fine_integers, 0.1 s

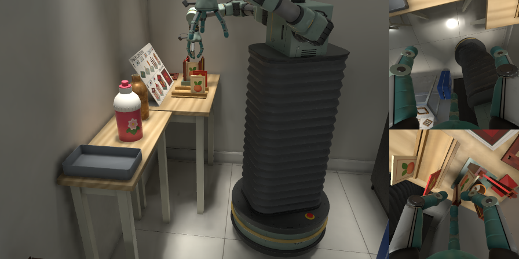R 374 -584 944, 0 5 -100, -37 -93 -5, 30, tips 0 -23 146, 19 12 146, -19 11 146. L 448 69 1202, 0 0 -100, 0 -100 0, 142, tips 0 82 147, 71 -41 147, -71 -41 147. Base. Camera 762 1428 1465, -17 -88 -45, -98 19 -2
37416,-58392,94376,-30392,5758,99,2968,0,-2349,14614,1922,1215,14619,-1921,1132,14642,44807,6876,120227,-31402,-17,36,14210,0,8200,14657,7109,-4104,14653,-7109,-4104,14653,0,0,0

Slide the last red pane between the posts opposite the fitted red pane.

36029,-52269,94513,-30777,5555,93,3028,0,-2364,14613,1968,1264,14619,-1938,1122,14667,44814,6908,120219,-31399,-19,33,14210,0,8202,14656,7110,-4105,14652,-7110,-4104,14653,-2,-2,-1
